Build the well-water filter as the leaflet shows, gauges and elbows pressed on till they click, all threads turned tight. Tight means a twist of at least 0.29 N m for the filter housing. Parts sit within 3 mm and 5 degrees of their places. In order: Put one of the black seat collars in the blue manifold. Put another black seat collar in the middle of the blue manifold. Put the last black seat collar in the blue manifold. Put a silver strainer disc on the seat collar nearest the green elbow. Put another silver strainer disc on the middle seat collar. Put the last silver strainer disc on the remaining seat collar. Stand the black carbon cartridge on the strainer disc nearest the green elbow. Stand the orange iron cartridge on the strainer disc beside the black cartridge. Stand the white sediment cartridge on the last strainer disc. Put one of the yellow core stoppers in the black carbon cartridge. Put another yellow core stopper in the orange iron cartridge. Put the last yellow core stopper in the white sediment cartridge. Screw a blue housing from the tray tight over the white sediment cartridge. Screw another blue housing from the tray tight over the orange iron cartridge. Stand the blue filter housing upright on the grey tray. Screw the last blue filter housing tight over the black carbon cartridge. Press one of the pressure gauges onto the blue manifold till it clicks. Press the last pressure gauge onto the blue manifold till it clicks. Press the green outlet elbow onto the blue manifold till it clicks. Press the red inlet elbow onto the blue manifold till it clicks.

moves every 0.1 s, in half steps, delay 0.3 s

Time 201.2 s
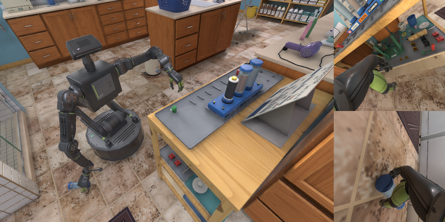C544 R310837376449585513504518402076t515501624i524592626m506592625r490540566l479540559e329716394 L509676486503600498418503557041t515481624i523426626m506425626r490460566l478461560e467644573

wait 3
R500500498
hold
hold
Rt500506500i500496500m500495500
hold
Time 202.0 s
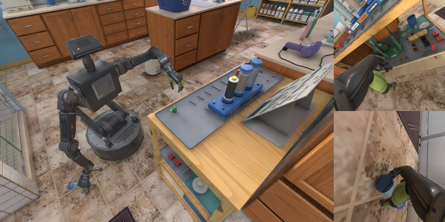C544 R310837376449585513504518402076t515501624i524592626m506592625r490540566l479540559e329716394 L509676486503600498418503557041t515481624i523426626m506425626r490460566l478461560e467644573

Rt500506500i500496500m500495500
Rt500505500i500496500m500495500
Rt500505500i500496500m500495500
Rt500505500i500496500m500495500
Rt500504500i500496500m500495500
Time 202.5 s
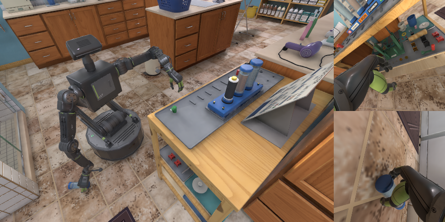C544 R310837376449585513504518402065t515507624i524588626m506587625r490540566l479540559e329716394 L509676486503600498418503557041t515481624i523426626m506425626r490460566l478461560e467644573

Rt500504500i500496500m500495500
Rt500499500i500495500m500495500
Ri500495500m500501500
Ri500495500m500501500
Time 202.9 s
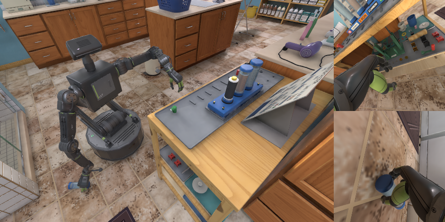C544 R310837376449585513504518402053t515512624i524582626m506580625r490540566l479540559e329716394 L509676486503600498418503557041t515481624i523426626m506425626r490460566l478461560e467644573

Rt500505500i500498500m500497500
Rt501516499i499494499m500492499r500500498l500500499
Rt501525496i499490498m500488497r500500497l500500497
Rt502527495i499488498m500488497r500500497
Rt501528494i499486497m499486496r500500497l501500498
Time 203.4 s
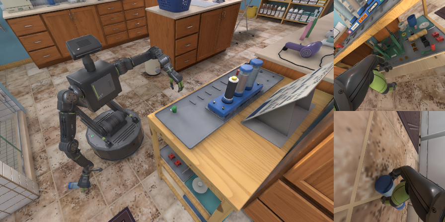C544 R310837376449585513504518402052t515511624i524578626m506579626r490540566l479540559e329716394 L509676486503600498418503557041t515481624i523426626m506425626r490460566l478461560e467644573

Rt501527495r500500497l501501498
Rr500500497l501501498
Rr500500497l500500498
R500496500r500501497l500500498
R500480500
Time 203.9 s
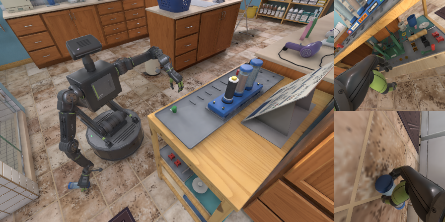C544 R310837376449585513504518402049t515513624i524577625m506578625r490540561l479540555e329716394 L509676486503600498418503557041t515481624i523426626m506425626r490460566l478461560e467644573

R498462500r500501498l500501498
R496450499
R498444499
R500452500r500501499l500501499
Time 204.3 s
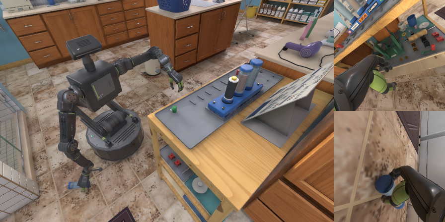C544 R310834376449585513504518402049t515513624i524577625m506578625r490541558l479540553e327712389 L509676486503600498418503557041t515481624i523426626m506425626r490460566l478461560e467644573

R500464500
R500480500
Ri498487498r499501499
hold
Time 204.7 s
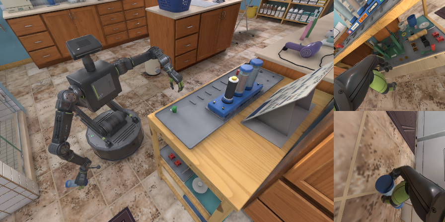C544 R310824376449585513504518402049t515513624i524577625m506578625r490542557l478542551e323704382 L509676486503600498418503557041t515481624i523426626m506425626r490460566l478461560e467644573

hold
R500498500
hold
hold
